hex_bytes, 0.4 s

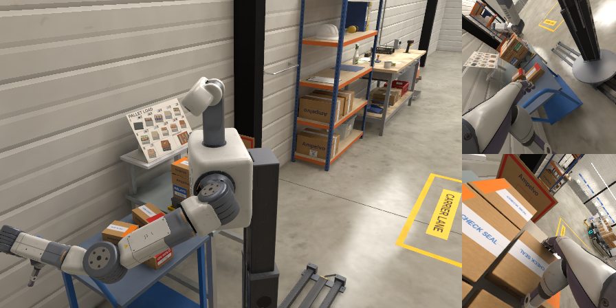R -46 921 1924, 7 100 -4, 55 0 84, 96, tips 16 -17 120, 21 110 121, 4 107 125, -12 107 122, -28 104 103. L -597 872 985, -11 99 6, -59 -2 -81, 96, tips 15 28 114, 21 -121 114, 4 -122 115, -13 -122 112, -28 -118 91. Base. Camera 1202, 0 41 91, 100 1 0

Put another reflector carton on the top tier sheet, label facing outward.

8037F780F80080080000080A73F7BC7FF89A7B57F28BC7C97FD8AF7C68018317D8800800800800800800000800800800800800800800800800800800800800800800800800800
